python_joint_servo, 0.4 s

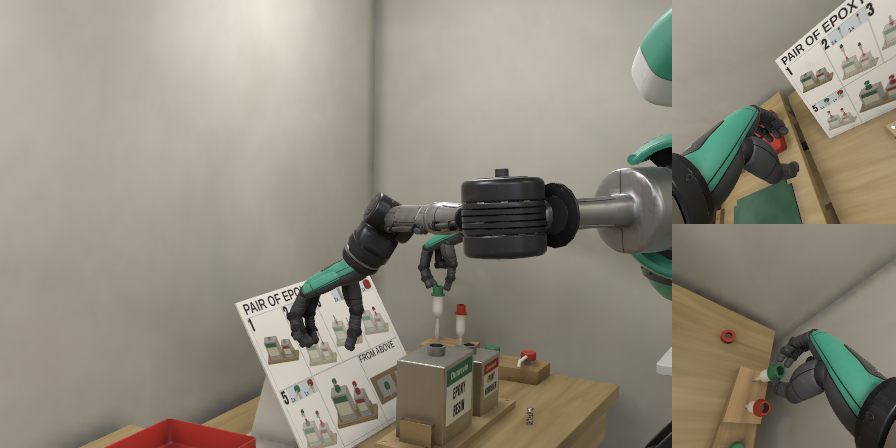R joints 59 36 -27 43 39 -58 5, 664 -475 181, -1 -1 -100, 97 -26 -1, 28, tips 15 25 124, 24 69 125, 6 68 125, -10 40 66, -21 39 60. L joints 97 64 -103 110 -122 59 -120, 527 247 246, -1 0 -100, -100 -5 1, 48, tips 15 -16 124, 21 -78 125, 4 -79 125, -12 -79 122, -27 -81 109. Torso joints 341. Base. Camera -236 1603 674, 48 -86 -16, -87 -49 1
right.servo_j([1.033, 0.630, -0.479, 0.746, 0.677, -1.012, 0.089])
right.gripper.move(0.028)
right.move_thumb(0.015, 0.025, 0.124)
right.move_index(0.024, 0.069, 0.125)
right.move_middle(0.006, 0.068, 0.125)
right.move_ring(-0.010, 0.040, 0.066)
right.move_little(-0.021, 0.039, 0.060)
left.servo_j([1.698, 1.113, -1.794, 1.921, -2.132, 1.037, -2.100])
left.gripper.move(0.048)
left.move_thumb(0.015, -0.016, 0.124)
left.move_index(0.021, -0.078, 0.125)
left.move_middle(0.004, -0.079, 0.125)
left.move_ring(-0.012, -0.079, 0.122)
left.move_little(-0.027, -0.081, 0.109)
torso.move(0.341)
base.move(0.000, 0.000, 0.000)

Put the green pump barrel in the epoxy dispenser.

right.servo_j([1.026, 0.622, -0.480, 0.730, 0.674, -0.991, 0.086])
right.gripper.move(0.014)
right.move_thumb(0.015, 0.033, 0.124)
right.move_index(0.024, 0.062, 0.125)
right.move_middle(0.006, 0.059, 0.125)
right.move_ring(-0.010, 0.040, 0.067)
right.move_little(-0.020, 0.039, 0.060)
left.move_ring(-0.012, -0.078, 0.122)
